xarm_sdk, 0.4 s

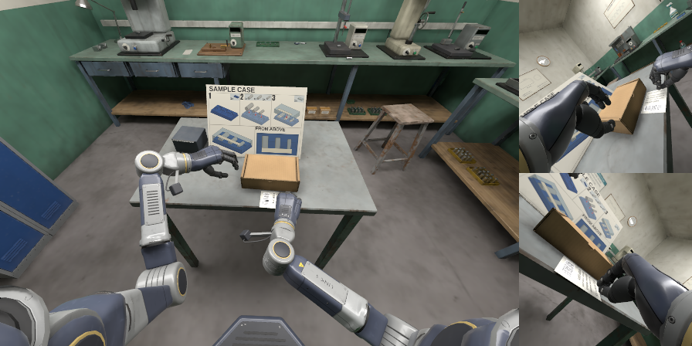R 504 -78 29, 62 -24 -75, 76 -5 65, 0, tips 14 41 124, 24 49 125, 7 51 125, -10 41 63, -22 40 57. L 561 120 127, 28 -50 -82, -41 71 -57, 30, tips 15 -24 124, 24 -69 125, 7 -69 125, -10 -41 66, -21 -39 59. Base. Camera 113 3 594, 69 2 -73, 3 -100 0
right.set_servo_cartesian([503.7, -78.2, 28.8, 139.0, 8.8, 78.5])
right.set_gripper_position(0)
right.move_thumb(14.3, 40.6, 124.1)
right.move_index(23.6, 48.7, 125.2)
right.move_middle(6.6, 50.8, 125.2)
right.move_ring(-9.9, 40.7, 63.3)
right.move_little(-21.6, 39.6, 56.8)
left.set_servo_cartesian([561.1, 120.0, 127.2, -145.0, -0.1, -150.2])
left.set_gripper_position(265)
left.move_thumb(14.6, -24.5, 124.1)
left.move_index(23.9, -69.5, 125.1)
left.move_middle(6.5, -69.3, 124.7)
left.move_ring(-9.8, -40.5, 65.9)
left.move_little(-21.5, -39.2, 59.5)
base.move(0.0, 0.0, 0.0)

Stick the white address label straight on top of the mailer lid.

right.set_servo_cartesian([488.0, -79.5, 26.8, 133.2, 5.7, 80.1])
right.set_gripper_position(182)
right.move_thumb(14.3, 29.0, 124.1)
right.move_index(24.5, 65.1, 125.4)
right.move_middle(6.6, 63.5, 125.1)
right.move_ring(-9.9, 40.6, 65.8)
right.move_little(-21.6, 39.6, 58.3)
left.set_servo_cartesian([560.9, 119.9, 127.2, -145.0, -0.1, -150.2])
left.set_gripper_position(267)
left.move_thumb(14.7, -24.4, 124.1)
left.move_index(23.2, -69.6, 124.9)
left.move_middle(6.6, -69.3, 124.7)
left.move_ring(-9.8, -40.5, 66.0)
left.move_little(-21.3, -39.2, 59.6)
base.move(0.1, 0.0, 0.0)
